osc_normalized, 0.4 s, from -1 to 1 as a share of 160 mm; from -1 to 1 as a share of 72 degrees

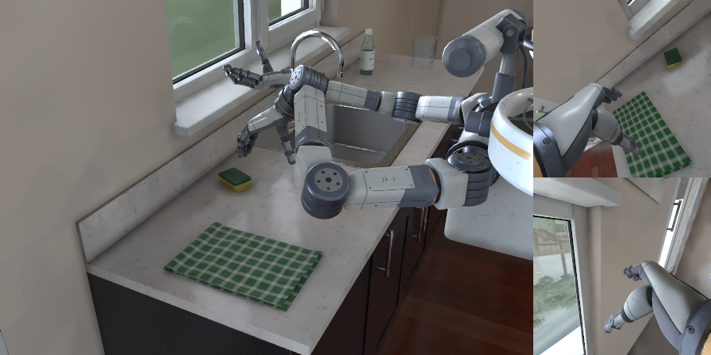R 717 -114 1320, 70 5 71, 37 82 -43, 96, tips 15 -12 123, 21 106 124, 4 106 125, -13 107 122, -28 104 102. L 503 142 1183, 0 0 -100, -100 0 0, 96, tips 15 12 123, 21 -106 124, 4 -106 125, -13 -107 122, -28 -104 102. Camera -48 1151 1749, 43 -77 -48, -88 -47 -2

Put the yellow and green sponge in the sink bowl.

[0.285, -0.131, -0.422, 0.427, 0.423, -0.124, -1.00, 0.000, 0.000, 0.000, 0.000, 0.000, 0.000, 0.000, 0.000, 0.000, 0.000, 0.000, 0.000, 0.000, 0.000, 0.000, 0.000, 0.000, 0.000, 0.000, 0.000, 0.000, -1.00, 0.000, 0.000, 0.000, 0.000, 0.000, 0.000, 0.000, 0.000, 0.000, 0.000, 0.000, 0.000, 0.000, 0.000, 0.000]
